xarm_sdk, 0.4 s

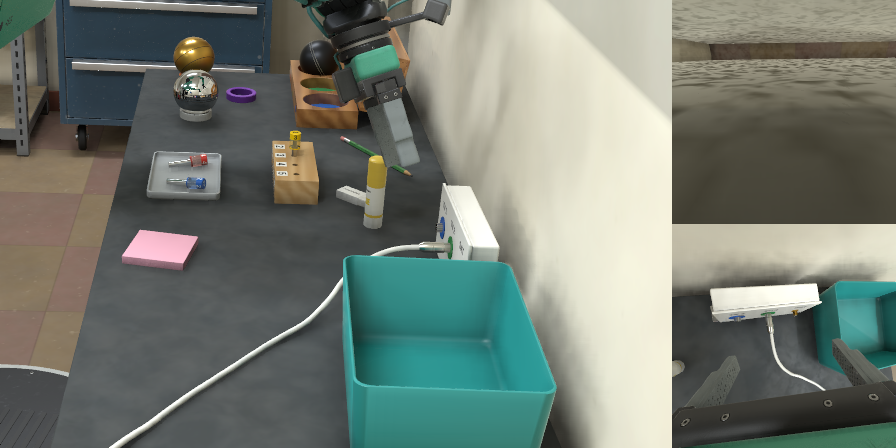R 652 -218 964, 40 -29 -87, 18 -91 38, 110. L 683 76 1086, 0 0 -100, 0 -100 0, 110. Camera 680 -1400 1424, -7 90 -43, 99 11 7
right.set_servo_cartesian([651.6, -218.4, 963.8, 156.3, -18.3, 19.0])
right.set_gripper_position(850)
left.set_servo_cartesian([683.0, 76.4, 1085.6, -179.9, 0.1, 0.1])
left.set_gripper_position(850)

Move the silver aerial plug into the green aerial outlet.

finish()
